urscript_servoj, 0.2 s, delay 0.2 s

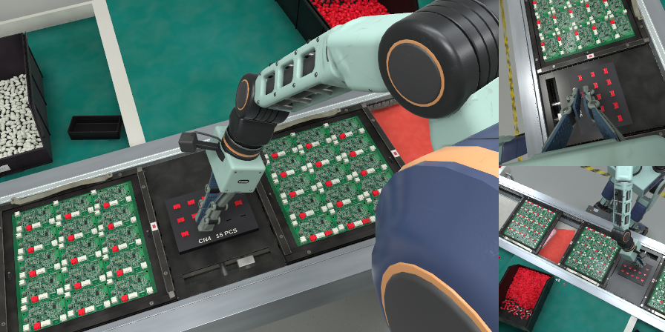R joints -34 38 4 101 35 38 83, 397 418 79, -13 40 -91, 96 29 0, 8. Torso joints 276. Base. Camera -141 300 898, 62 4 -78, -1 -100 -6
servoj([-0.5926, 0.6610, 0.0728, 1.7580, 0.6143, 0.6676, 1.4416])
rq_move(240)
set_torso([0.276])
set_base([0.000, 0.000, 0.0000])

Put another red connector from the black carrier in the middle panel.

servoj([-0.3846, 0.5944, 0.1114, 1.8949, 0.6707, 0.6833, 1.2133])
rq_move(245)
